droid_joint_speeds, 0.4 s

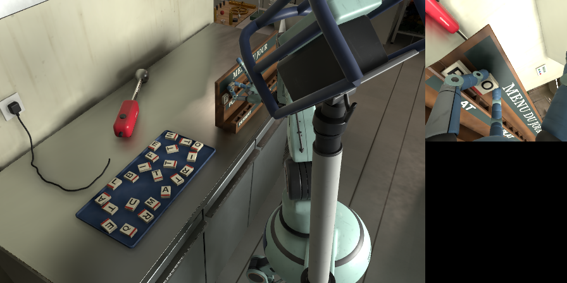R joints 75 38 120 -55 -87 82, 312 -493 186, 95 -32 3, -29 -83 48, 92, tips 0 -24 146, 98 57 127, -21 14 147. Torso joints 268. Base. Camera 24 723 971, 22 -72 -66, -96 -29 -1

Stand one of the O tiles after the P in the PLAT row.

[0.02, 0.07, -0.06, -0.09, -0.01, 0.00, 0.46, 0.000, 0.000, 0.000, 0.000, 0.000, 0.000, 0.000, 0.000, 0.000, 0.000, 0.000, 0.000, 0.000]
